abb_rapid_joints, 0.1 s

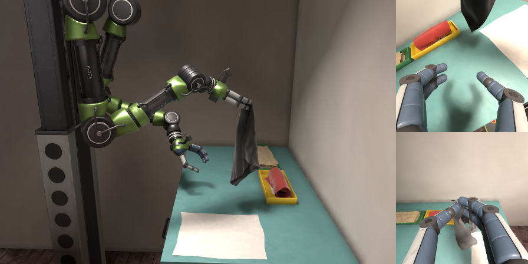R joints -23 -5 126 29 -57 82, 567 -12 1239, 89 7 -46, 8 -100 0, 0, tips 0 -8 146, 12 1 146, -12 3 147. L joints 4 -29 104 48 -66 16, 392 136 941, 75 -17 -64, -46 -82 -33, 54, tips 0 36 145, 12 -35 146, -12 -35 147. Torso joints 833. Base. Camera 460 -1223 1491, -6 96 -28, 100 6 -1
T_ROB_R: MoveAbsJ [-22.6,-5.0,126.0,28.5,-57.0,82.3], vmax, fine, tool0;
T_ROB_R: g_MoveTo 0.0;
T_ROB_R: Set_thumb [0.0,-8.0,145.8];
T_ROB_R: Set_index [11.5,1.5,146.1];
T_ROB_R: Set_middle [-11.5,2.6,147.1];
T_ROB_L: MoveAbsJ [3.8,-28.6,104.2,47.6,-66.4,15.5], vmax, fine, tool0;
T_ROB_L: g_MoveTo 54.3;
T_ROB_L: Set_thumb [0.0,36.3,145.1];
T_ROB_L: Set_index [11.5,-35.1,146.5];
T_ROB_L: Set_middle [-11.5,-35.2,146.7];
Set_torso [833.0];
Set_base [0.0,0.0,0.0];

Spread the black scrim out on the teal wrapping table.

T_ROB_R: MoveAbsJ [-27.7,-2.7,123.9,19.2,-54.1,91.0], vmax, fine, tool0;
T_ROB_R: Set_thumb [0.0,17.0,131.4];
T_ROB_R: Set_index [11.5,-16.2,136.6];
T_ROB_R: Set_middle [-11.5,-16.2,137.4];
T_ROB_L: MoveAbsJ [-1.2,-30.0,102.2,57.2,-53.9,15.2], vmax, fine, tool0;
T_ROB_L: g_MoveTo 54.9;
T_ROB_L: Set_thumb [0.0,36.5,145.2];
T_ROB_L: Set_index [11.5,-35.4,146.5];
T_ROB_L: Set_middle [-11.5,-35.5,146.8];
Set_base [-0.1,0.0,0.0];
